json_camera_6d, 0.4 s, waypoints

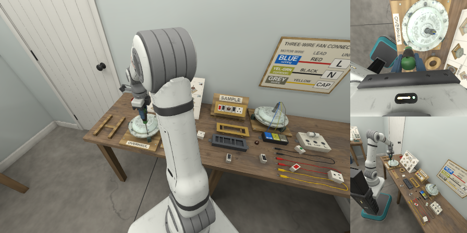R -166 -12 734, -1 73 69, 19 -67 71, 31. Base. Head -35 43. Camera 706, 0 -74 -68
{"arm": {"position": [-0.166, -0.012, 0.734], "rotation": [-0.982, -0.134, 0.135, 0.190, -0.674, 0.714], "gripper": 0.031}, "base": [0.000, 0.000, 0.000], "head": [-0.607, 0.744]}

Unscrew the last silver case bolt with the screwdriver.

{"arm": {"position": [-0.166, -0.010, 0.737], "rotation": [-0.696, 0.488, -0.527, -0.718, -0.476, 0.508], "gripper": 0.022}, "base": [0.000, 0.000, 0.000], "head": [-0.607, 0.744]}
